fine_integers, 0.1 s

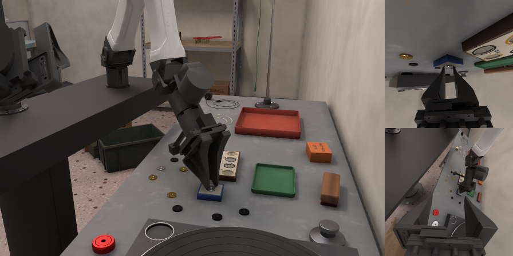R 260 -183 286, 3 78 -63, 83 33 45, 75. L 446 42 27, 62 -40 -68, 54 84 0, 19. Camera 670 -591 393, -36 87 -34, 92 39 0
25976,-18307,28648,-12039,-22273,-10837,7500,44559,4200,2695,6488,22377,-2887,1898

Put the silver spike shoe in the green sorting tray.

25970,-18313,28647,-12042,-22273,-10838,7500,44425,4449,2934,6497,22516,-2845,1794
